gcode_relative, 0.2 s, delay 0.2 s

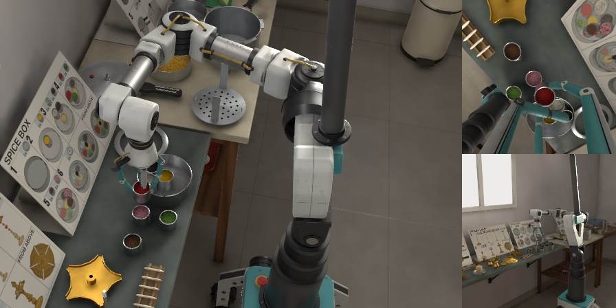R 464 1 100, 1 -1 -100, 33 -94 1, 65, tips 0 53 155, 27 16 201, -28 15 200. Camera 246 1029 1479, 0 -66 -76, -99 -9 8

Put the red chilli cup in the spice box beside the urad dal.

G91 G1 X-7.8 Y-8.0 Z-2.6 A0.2 B-0.4 C-1.3 S49.8
